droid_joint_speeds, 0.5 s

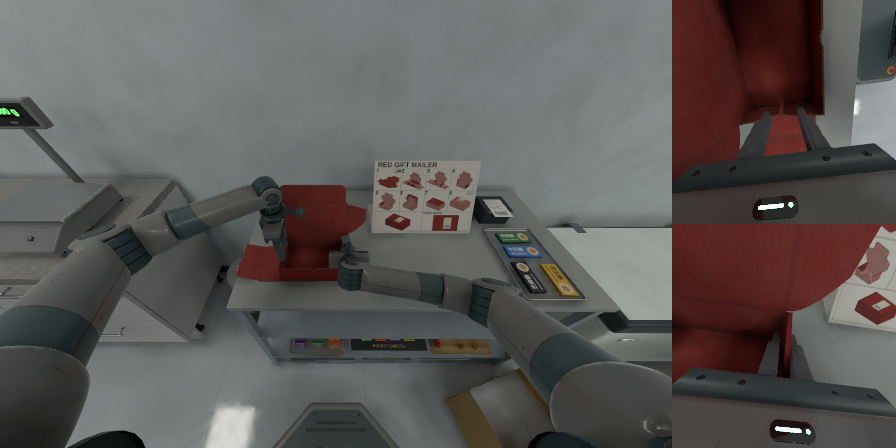R joints 46 21 -83 99 -8 -78 85, 686 -42 39, 83 0 -55, 0 -100 0, 15. L joints 65 34 -76 93 69 -90 -33, 630 189 86, 1 0 -100, -100 -1 -1, 49. Torso joints 790. Base. Head 0 45. Camera 135 0 718, 70 0 -71, 0 -100 0

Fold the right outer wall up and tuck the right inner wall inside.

[0.00, 0.02, 0.00, -0.01, 0.00, 0.04, 0.00, 0.94, 0.00, 0.00, 0.00, 0.00, 0.00, 0.00, 0.00, 0.61, 0.000, 0.000, 0.000, -0.002, 0.00, 0.00]
